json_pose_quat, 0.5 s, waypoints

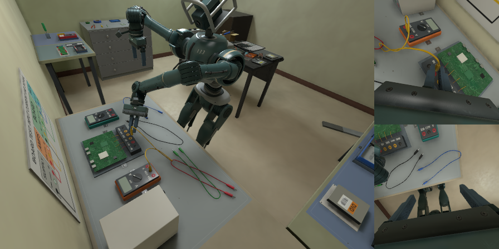R 396 -130 325, 0 0 -100, 0 -100 0, 110. L 581 156 111, 49 51 -70, 74 -67 3, 10. Base. Camera 745 795 709, -46 -59 -66, -82 57 6
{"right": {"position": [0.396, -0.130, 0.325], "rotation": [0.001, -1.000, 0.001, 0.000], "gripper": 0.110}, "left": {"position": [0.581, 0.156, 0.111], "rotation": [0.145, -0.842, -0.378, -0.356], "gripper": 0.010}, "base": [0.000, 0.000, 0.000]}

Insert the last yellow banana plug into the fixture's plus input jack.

{"right": {"position": [0.396, -0.129, 0.325]}, "left": {"position": [0.583, 0.151, 0.085], "rotation": [0.148, -0.849, -0.364, -0.353], "gripper": 0.000}}
